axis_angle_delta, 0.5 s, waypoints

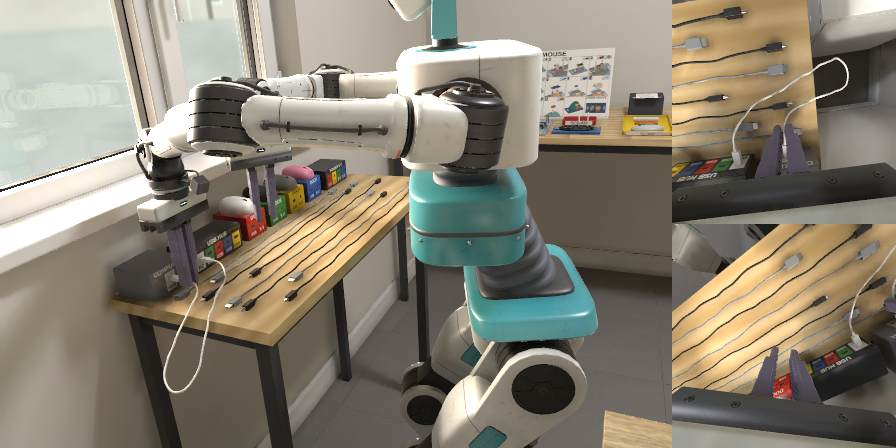R 454 -101 93, 6 -10 -99, 85 53 0, 20. L 556 93 38, 0 0 -100, 30 95 0, 8. Base. Camera 94 947 471, 18 -92 -36, -98 -16 -9

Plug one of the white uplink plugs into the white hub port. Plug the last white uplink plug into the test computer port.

right position: 0.0 0.1 -0.1
left position: 1.9 -0.7 0.0; rotation: -0.32 -0.95 0.03 1.8; gripper: 0.9
base: 0.0 0.0 0.0
